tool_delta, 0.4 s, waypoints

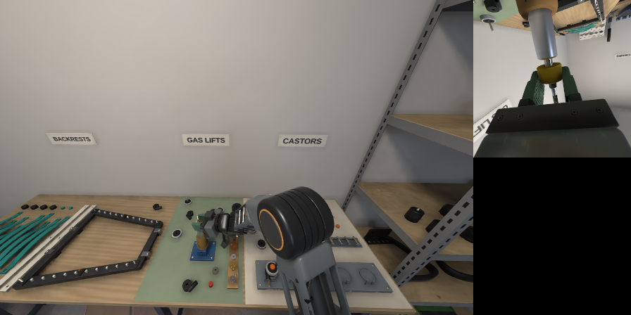R -158 559 440, -88 37 31, -33 0 -94, 33. Base. Camera 766, 0 49 87, 100 0 0

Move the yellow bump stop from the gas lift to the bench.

R417512469499500500467 B500500500
